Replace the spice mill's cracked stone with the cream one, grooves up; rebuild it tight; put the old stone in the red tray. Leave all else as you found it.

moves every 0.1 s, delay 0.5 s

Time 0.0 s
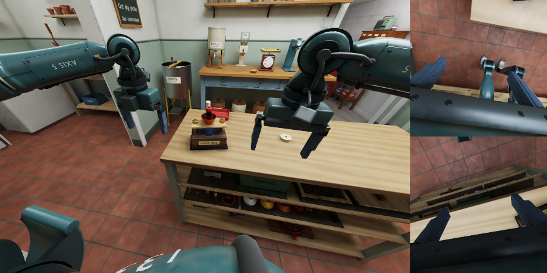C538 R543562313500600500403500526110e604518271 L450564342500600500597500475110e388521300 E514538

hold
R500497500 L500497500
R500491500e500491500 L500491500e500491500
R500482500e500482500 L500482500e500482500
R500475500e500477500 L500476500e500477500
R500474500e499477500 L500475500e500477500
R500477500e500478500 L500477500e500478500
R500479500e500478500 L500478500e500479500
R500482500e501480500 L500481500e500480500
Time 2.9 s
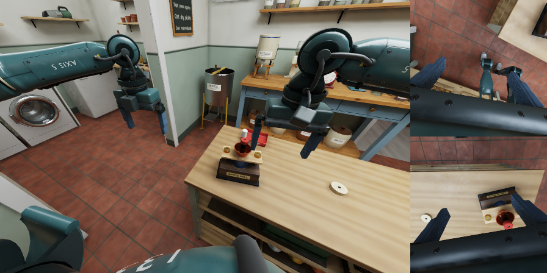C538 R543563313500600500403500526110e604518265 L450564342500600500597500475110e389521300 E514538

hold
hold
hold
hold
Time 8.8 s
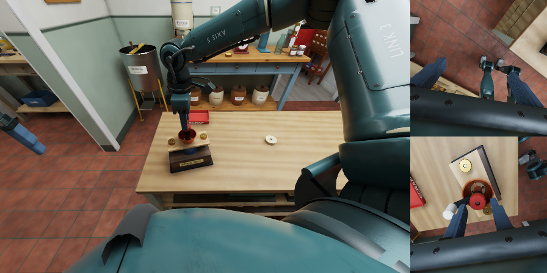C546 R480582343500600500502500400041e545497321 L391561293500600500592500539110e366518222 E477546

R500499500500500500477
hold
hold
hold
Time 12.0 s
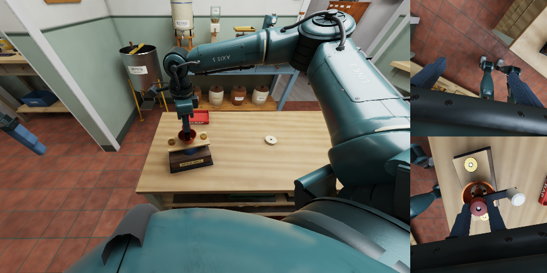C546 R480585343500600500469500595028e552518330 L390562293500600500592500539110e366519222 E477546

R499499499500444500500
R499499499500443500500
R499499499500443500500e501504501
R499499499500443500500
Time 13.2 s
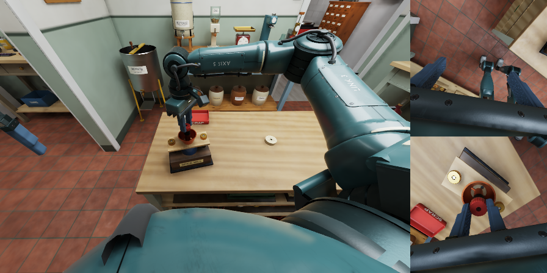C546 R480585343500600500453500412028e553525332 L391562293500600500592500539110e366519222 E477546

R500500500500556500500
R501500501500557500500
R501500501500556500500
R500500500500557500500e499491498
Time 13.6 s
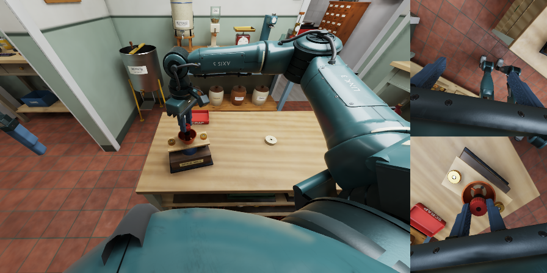C546 R480585343500600500447500415030e553525332 L390562293500600500592500539110e366519222 E477546

R499500500500556500500
R500500500500556500500
R500500500500557500500
R500500500500556500500
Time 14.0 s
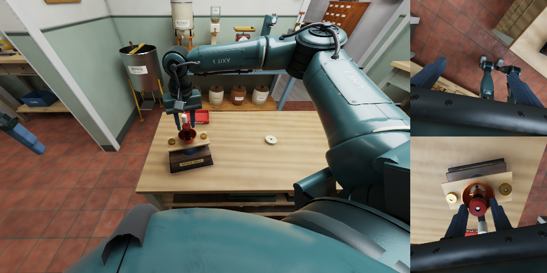C546 R480584343500600500402500482039e553522331 L390561293500600500592500539110e366518222 E477546

R500500500500556500500e499490497
R500500500500556500500
R500500500500556500500
R500500500500556500500
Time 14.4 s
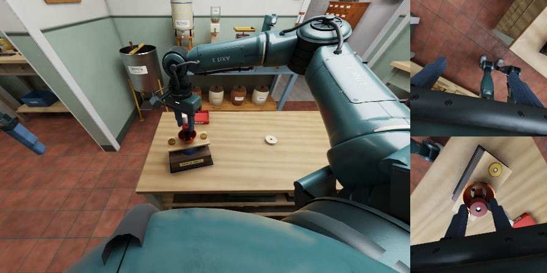C546 R480584343500600500421500561039e553519331 L391561293500600500592500539110e366518222 E477546

R500500500500556500500
R500500500500556500500e498490497
R500500500500557500500
R500500500500556500500
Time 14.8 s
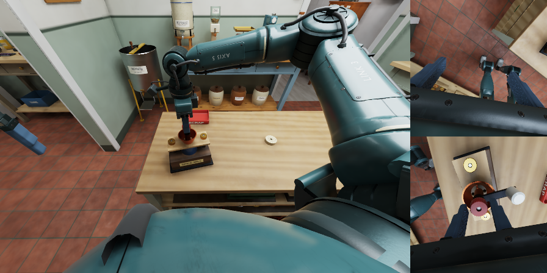C546 R480584343500600500492500600039e552515330 L391561293500600500592500539110e366518222 E477546

R500500500500556500500
R500500500500555500500e496488495
R500500500500556500500
R500499500500556500500
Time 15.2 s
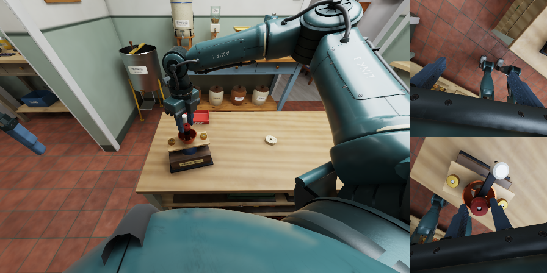C546 R480585343500600500560500580039e551512329 L391561293500600500592500539110e366518222 E477546

R500500500500556500500
R501500500500557500500
R500500500500557500500e493487493
R500500500500555500500
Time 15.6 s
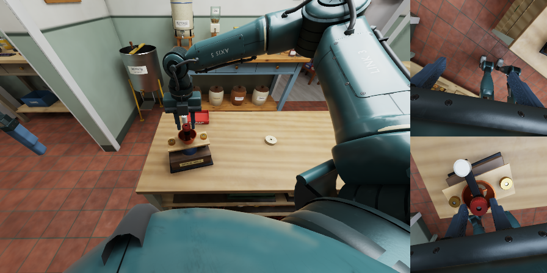C546 R480585343500600500600500498039e550508327 L390562293500600500592500539110e366519222 E477546

R500500500500548500461
R500500500500510500500
R500500500499469500500
R500500500499448500500
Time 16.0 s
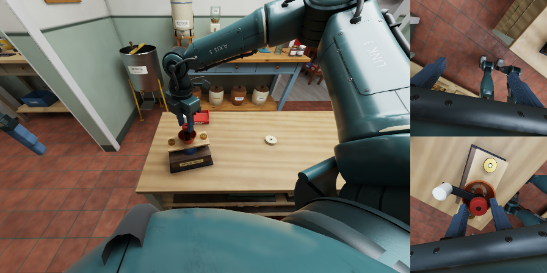C546 R480585343500600500566500425039e548504325 L390561293500600500592500539110e366519222 E477546

R500500500500443500500
R500500500500443500500e505510505
R500500500500444500500
R500500500500444500500
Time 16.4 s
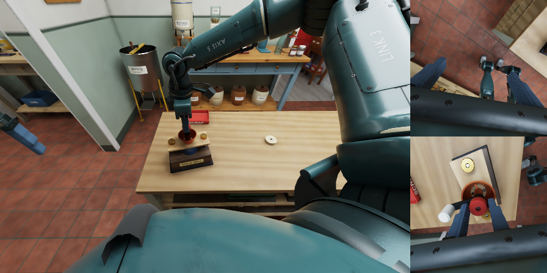C546 R480585343500600501516500401030e546500323 L391561293500600500592500539110e366518222 E477546

R500500500500443500500
R500500500500444500500
R499500500500444500500e503508503
R499500500500444500500
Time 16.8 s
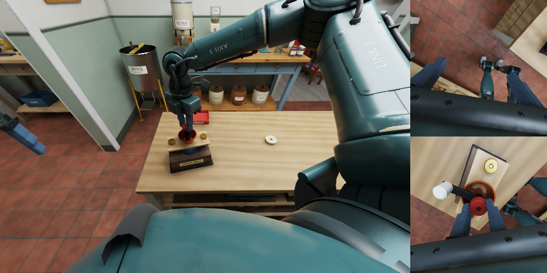C546 R480585343500600500582500443028e548505326 L391561293500600500592500539110e366518222 E477546

R499500500500444500500
R499500500500444500500
R499500500500443501500e503507502
R499500499500443501500
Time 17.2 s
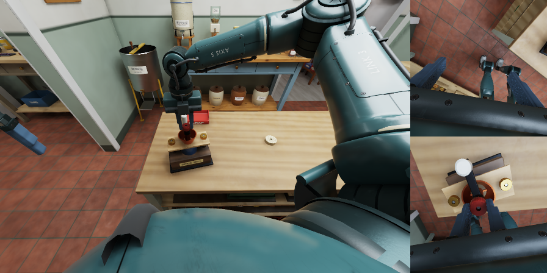C546 R480584343500600500597500522028e550510328 L391561293500600500592500539110e366519222 E477546

R499500499500443500500
R499500499500444500500
R499500499500444500500e501506502
R499500499500443501500
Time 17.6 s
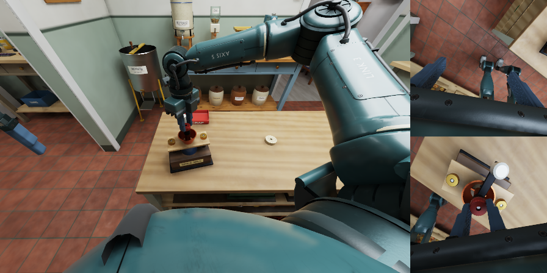C546 R480584343501600500549500587028e551514329 L390561293500600500592500539110e366518222 E477546

R499499499500444501500
R499499499500443500500
R499499499500443500500e500504501
R499499499500443500500
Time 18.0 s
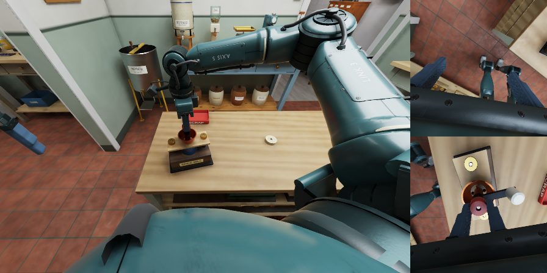C546 R480584343501600500469500595028e552517330 L390561293500600500592500539110e366518222 E477546

R499499499500444500500
R499499499500444500500
R499499499500444500500e499504501
R499499499500443500500
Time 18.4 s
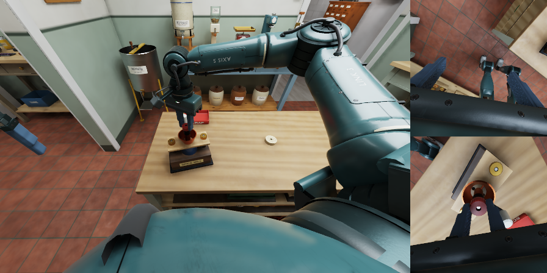C546 R480584343500600500409500540028e553521331 L391561293500600500592500539110e366518222 E477546

R499499499500448500500
R499499499500467500500
R500499499500488500500
hold
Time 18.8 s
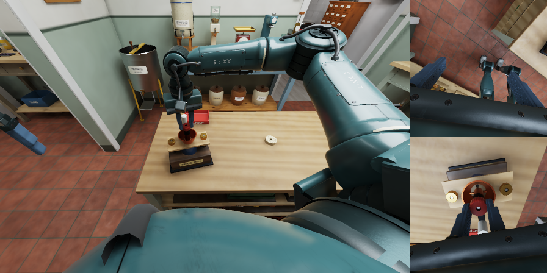C546 R480584343500600500409500460028e554523331 L390561293500600500592500539110e366519222 E477546

hold
R499499499500523500512e499495499
R499499499500546500500
R500500499500556500500
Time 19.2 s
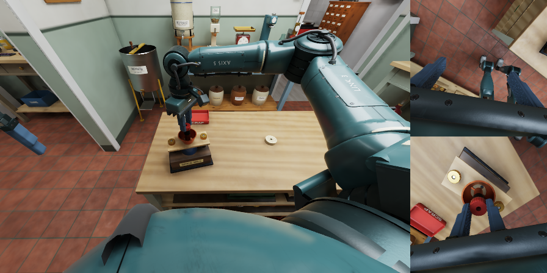C546 R480584343500600500454500411028e554525332 L390561293500600500592500539110e366519222 E477546

R501501500500556500500
R501500501500557500500e500491498
R500500500500557500500
R499500500500557500500
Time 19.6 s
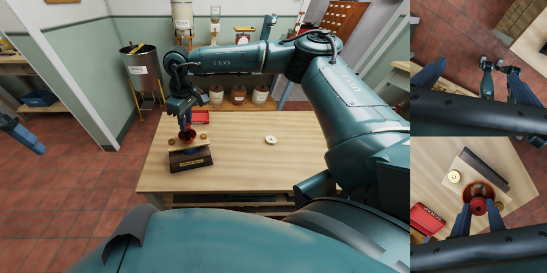C546 R480584343500600500447500415030e554524332 L390561293500600500592500539110e366518222 E477546

R500500500499556500500
R501500500499556500500
R500500500500556500500e499492498
R500500500500557500500
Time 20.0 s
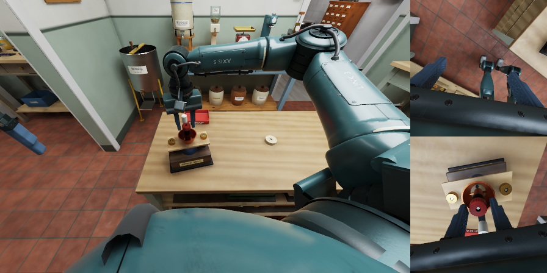C546 R480584343500600500404500471040e553522331 L390561293500600500592500539110e366518222 E477546

R500500500500556500500
R500500500500556500500e498490497
R500500500500556500500
R500500500500556500500
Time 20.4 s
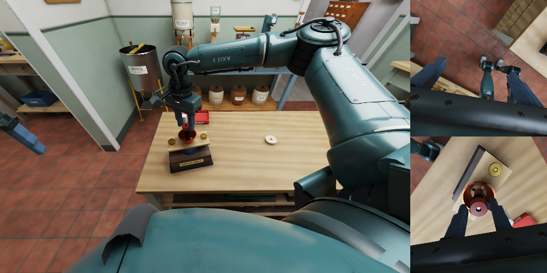C546 R480584343500600500420500560040e553520331 L391561293500600500592500539110e366518222 E477546

R500500500500557500500
R500500500500557500500
R500500500500556500500e497491497
R500500500500556500500
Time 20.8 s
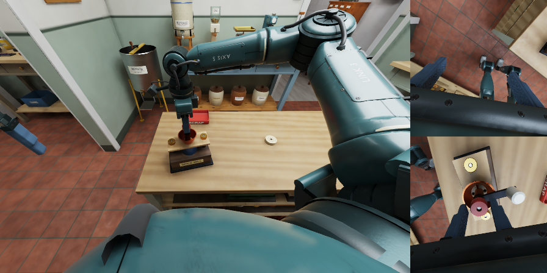C546 R480584343500600500492500600040e552516330 L391561293500600500592500539110e366519222 E477546

R500500500500556500500
R500500500500556500500e496488495
R500500500500555500500
R500499500500556500500
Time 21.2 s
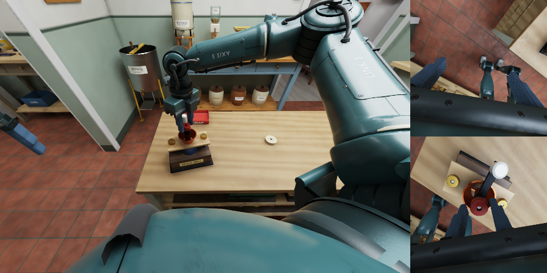C546 R480584343500600500569500573040e551513329 L391561293500600500592500539110e366518222 E477546

R500500500499556500500
R500500500500556500500
R500500500500556500500e493486493
R500500500500556500500
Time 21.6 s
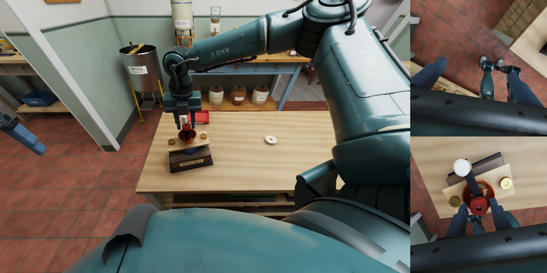C546 R480584343500600500600500499040e550509327 L391561293500600500592500539110e366519222 E477546

R500500500500549500461
R500500500500510500500
R500500500500468500500
R500500500500447500500
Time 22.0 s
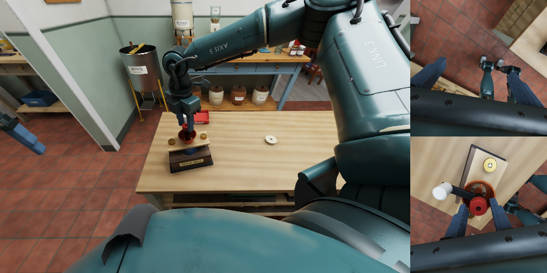C546 R480584343500600500566500425040e548504325 L390561293500600500592500539110e366518222 E477546

R500500500500443500500
R500500500500444500500
R500500500500444500500
R500500500500443500500e503509504
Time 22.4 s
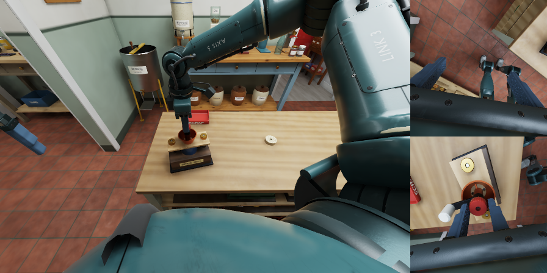C546 R480584343500600500516500401030e546500323 L391561293500600500592500539110e366518222 E477546

R500500500500444500500
R500500500500445500500
R499500500500444500500
R499499500500444500500
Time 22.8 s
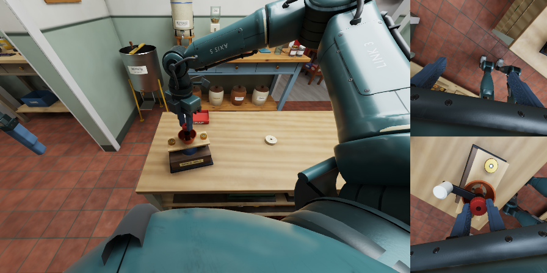C546 R480584343500600500582500443027e549506326 L391561293500600500592500539110e366519222 E477546

R499499500500444500500e503506502
R499499500500443500500
R499499500500443500500
R499499500501444500500
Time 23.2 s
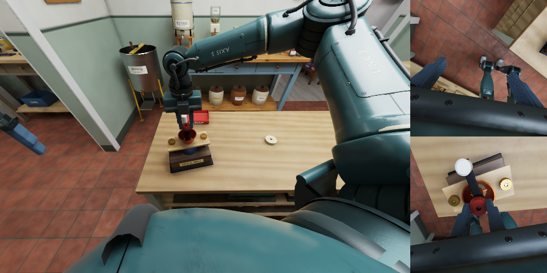C546 R480584343500600500597500523027e551510328 L391561293500600500592500539110e366519222 E477546

R499499499501444500500
R499499499500443500500e502504501
R499499499500443501500
R499499499500444501500
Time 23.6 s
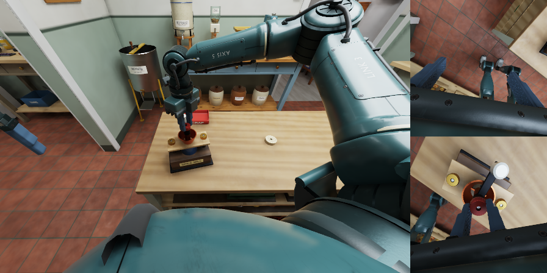C546 R480584343500600500549500587027e552514329 L390561293500600500592500539110e366518222 E477546

R499499499500443501500
R499499499500443501500e501504501
R499499499500445501500
R499499499500444501500
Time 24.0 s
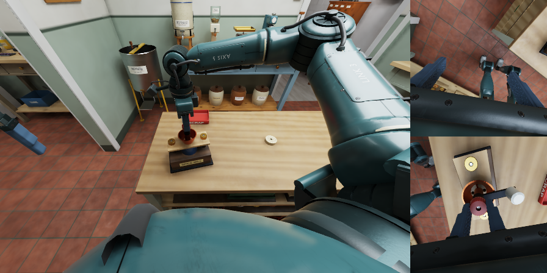C546 R480584343501600500468501595027e552517330 L390561293500600500592500539110e366518222 E477546

R499499499500444501500
R499499499500443501500
R499499499500444500500e501505501
R499499499500444500500
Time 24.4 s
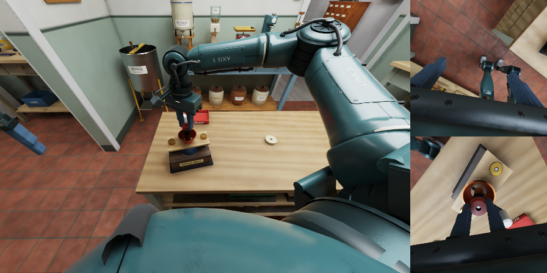C546 R480584343501600500408500540027e553520331 L391561293500600500592500539110e366518222 E477546

R499499499500448501500
R500499499500467501500
R500499499500488500500
hold
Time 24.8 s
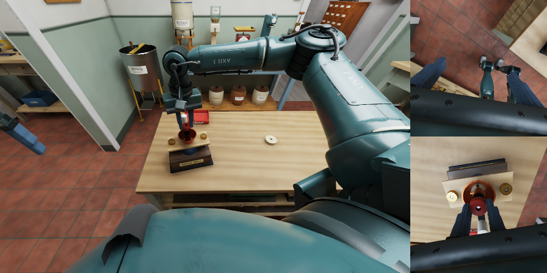C546 R480584343500600500409500459027e553523332 L391561293500600500592500539110e366518222 E477546

hold
R500499499499523500512e500494499
R500499499499546500500
R500500499500556500500
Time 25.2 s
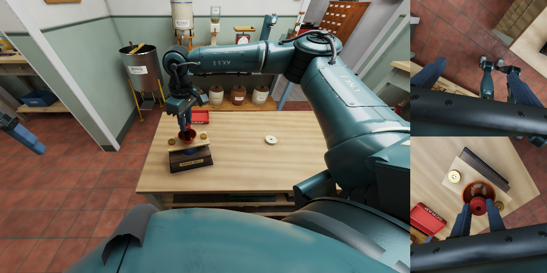C546 R480584343500600500456500410027e554525332 L391561293500600500592500539110e366518222 E477546

R500501500500556500500
R500500501500557500500e500493498
R500500501500556500500
R500500500500556500500
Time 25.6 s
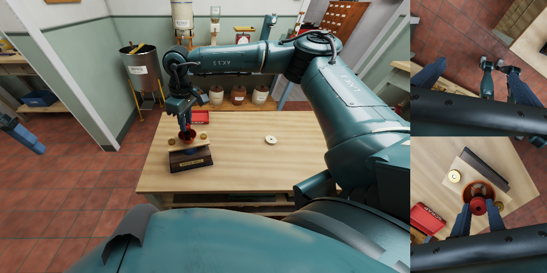C546 R480584343500600500447500415031e553524332 L391561293500600500592500539110e366519222 E477546

R500500500500556500500
R500500500500556500500e499492498
R500500500500556500500
R500499500500556500500
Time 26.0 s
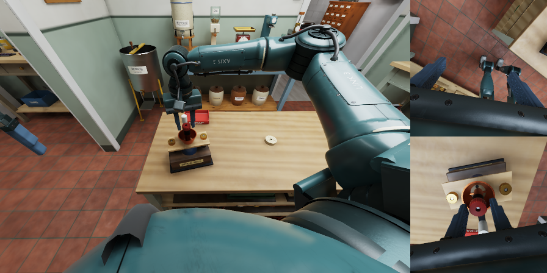C546 R480584343500600500402500482039e553522331 L390561293500600500592500539110e366519222 E477546

R500500500500556500500
R500500500500556500500e499492498
R500500500500557500500
R500500500500556500500
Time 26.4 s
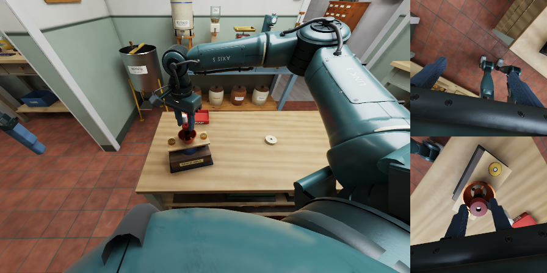C546 R480584343500600500421500561039e553519331 L390561293500600500592500539110e366518222 E477546

R500500500500549500461e499491497
R500500500500510500500
R500500500500469500500
R500500499500448500500
